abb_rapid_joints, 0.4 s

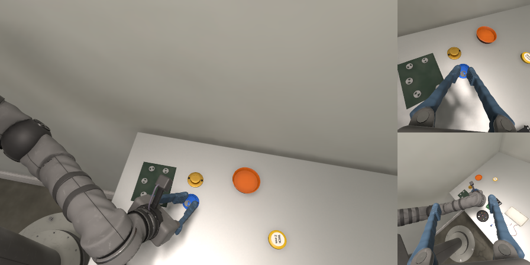R joints 70 48 -33 139 -126 103 6, 420 -88 420, 45 62 -65, 75 -66 -10, 124. L joints 35 -7 -40 72 110 124 -143, 637 90 25, 47 51 -72, 74 -67 0, 17. Camera 660 -134 685, 0 55 -83, 100 4 2
T_ROB_R: MoveAbsJ [69.8,47.7,-33.1,139.2,-126.0,102.6,6.3], vmax, fine, tool0;
T_ROB_R: g_MoveTo 124.0;
T_ROB_L: MoveAbsJ [35.4,-7.3,-40.2,72.0,109.9,123.6,-142.7], vmax, fine, tool0;
T_ROB_L: g_MoveTo 17.0;

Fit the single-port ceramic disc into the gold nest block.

T_ROB_L: MoveAbsJ [35.9,-6.8,-41.3,73.3,109.4,126.2,-144.1], vmax, fine, tool0;
T_ROB_L: g_MoveTo 10.1;
